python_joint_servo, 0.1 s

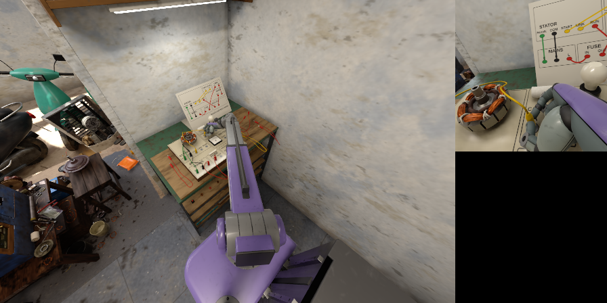R joints 39 79 221 54 -72 -24, 709 -290 923, 4 73 -68, 98 -17 -12, 0, tips 18 38 103, 19 58 104, 7 32 70, -8 29 64, -17 31 56. Torso joints 697. Base. Head -42 50. Camera 13 118 1673, 48 -43 -76, -67 -74 0
arm.servo_j([0.672, 1.376, 0.221, 0.937, -1.265, -0.424])
arm.gripper.move(0.000)
arm.move_thumb(0.018, 0.038, 0.103)
arm.move_index(0.019, 0.058, 0.104)
arm.move_middle(0.007, 0.032, 0.070)
arm.move_ring(-0.008, 0.029, 0.064)
arm.move_little(-0.017, 0.031, 0.056)
torso.move(0.697)
base.move(0.000, 0.000, 0.000)
head.move(-0.734, 0.866)

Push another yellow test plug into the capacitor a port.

arm.servo_j([0.672, 1.373, 0.222, 0.938, -1.263, -0.426])
arm.move_thumb(0.020, 0.054, 0.092)
arm.move_index(0.022, 0.044, 0.095)
arm.move_ring(-0.009, 0.029, 0.063)
arm.move_little(-0.017, 0.032, 0.057)
